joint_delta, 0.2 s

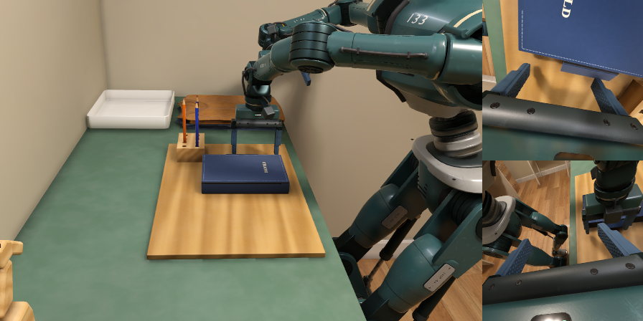R joints 72 86 -86 111 -31 72 -90, 325 -251 196, -18 87 -46, 98 16 -8, 110. L joints 92 -14 -117 68 102 -66 -11, 419 -131 44, 1 0 -100, 100 -1 1, 102. Torso joints 374. Base. Camera 546 1025 545, -7 -91 -42, -100 6 3

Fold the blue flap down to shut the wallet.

L494506496505495506500499 B500500500
